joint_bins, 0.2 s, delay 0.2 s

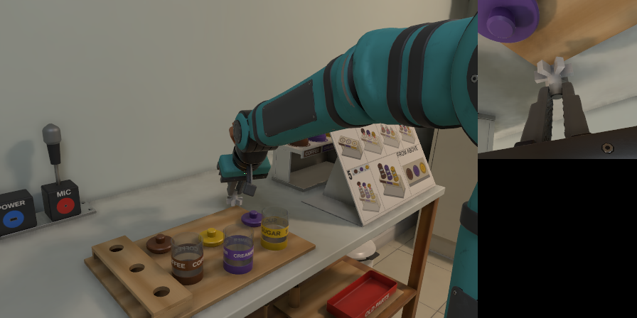R joints 37 -4 116 0 32 0, 592 -395 893, 47 -35 -81, 60 80 0, 12. Camera 114 316 1249, 52 -79 -31, -83 -56 2

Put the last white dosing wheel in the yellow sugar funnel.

136 136 111 122 139 135 1
